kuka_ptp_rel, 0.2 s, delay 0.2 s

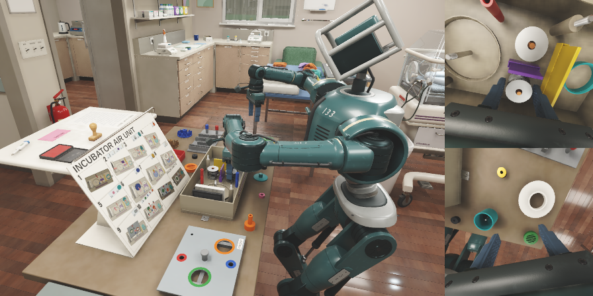R joints 95 88 -81 122 98 -102 14, 331 -388 158, 0 0 -100, 35 -94 0, 72. L joints 89 8 -97 91 -91 83 -105, 415 -41 48, 0 0 -100, -15 -99 0, 50. Torso joints 372. Base. Camera 374 902 630, 7 -89 -45, -100 -9 2

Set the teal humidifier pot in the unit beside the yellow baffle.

L: PTP_REL {A1 2.36, A2 0.09, A3 2.11, A4 0.00, A5 2.40, A6 2.40, A7 -0.14}
